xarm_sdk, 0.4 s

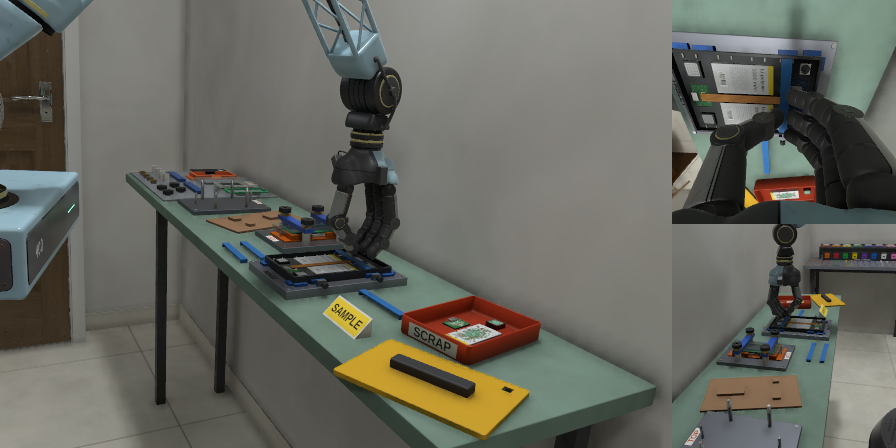R 649 253 67, 1 0 -100, 96 27 0, 2, tips 0 -12 175, 30 12 177, 0 13 178, -30 11 178. Camera 334 -782 360, 25 94 -23, 97 -23 8
arm.set_servo_cartesian([649.5, 253.0, 66.7, 179.7, 0.1, 105.5])
arm.set_gripper_position(8)
arm.move_thumb(0.0, -12.0, 175.1)
arm.move_index(30.3, 11.6, 177.5)
arm.move_middle(0.0, 12.8, 177.8)
arm.move_ring(-30.3, 11.4, 177.6)

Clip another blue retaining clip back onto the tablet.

arm.set_servo_cartesian([653.8, 152.8, 67.4, 179.9, 0.1, 105.5])
arm.set_gripper_position(42)
arm.move_thumb(0.0, -16.3, 176.1)
arm.move_index(30.3, 14.9, 178.1)
arm.move_middle(0.0, 14.5, 178.1)
arm.move_ring(-30.3, 14.8, 178.3)
